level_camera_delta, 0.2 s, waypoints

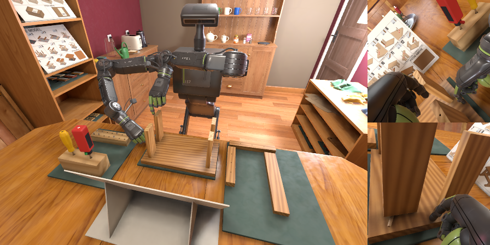R -195 585 717, 39 90 19, 62 -10 -78, 45, tips 13 6 122, 15 88 122, 7 44 74, -10 40 66, -21 39 60. L -121 403 733, 4 100 2, 40 -3 91, 50, tips 15 -2 124, 15 -91 126, 6 -44 74, -10 -41 66, -21 -39 59. Base. Camera 1397, 0 56 83, 100 0 0

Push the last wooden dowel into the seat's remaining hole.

R500505502500500500501t501500500i500499500m499500499r500500500l501500499 L496500500496488493499t500500500i500500500m500500500l500500500 B500500500
